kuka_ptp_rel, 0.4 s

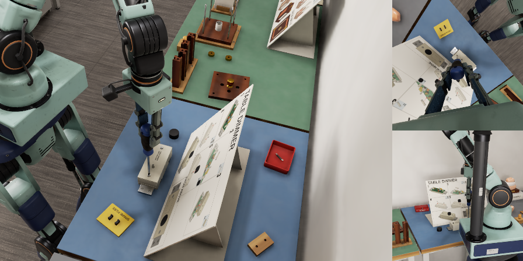R joints -76 37 -88 125 43 62 75, 392 38 1067, 0 0 -100, -94 34 0, 31. Torso joints 430. Base. Camera 710 -442 1750, -25 61 -76, 89 46 7

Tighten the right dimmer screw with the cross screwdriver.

PTP_REL {A1 1.17, A2 11.28, A3 -5.70, A4 -0.21, A5 9.22, A6 8.71, A7 37.61}
GRIP(0.0)
